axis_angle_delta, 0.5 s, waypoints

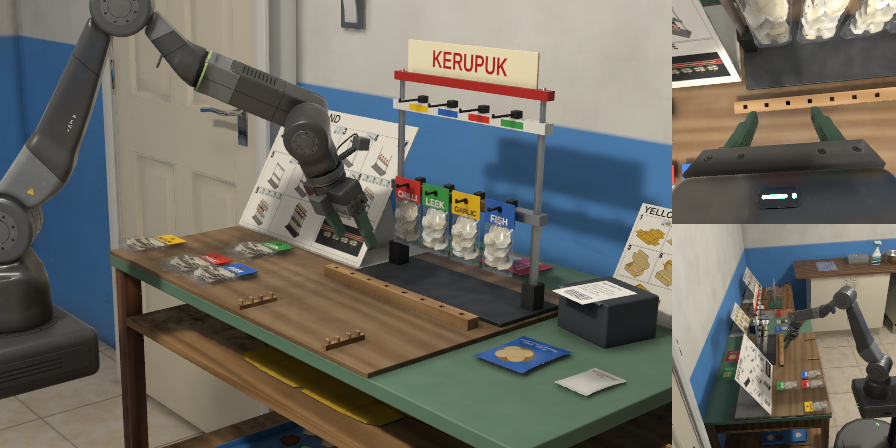R 570 -343 119, 47 -1 -88, -1 -100 0, 76. Base. Camera -591 -1712 617, 61 75 -26, 78 -63 1

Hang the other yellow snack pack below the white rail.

position: -5.6 18.7 -1.6; rotation: 0.01 1.00 0.01 27.6
base: 0.0 0.0 0.0
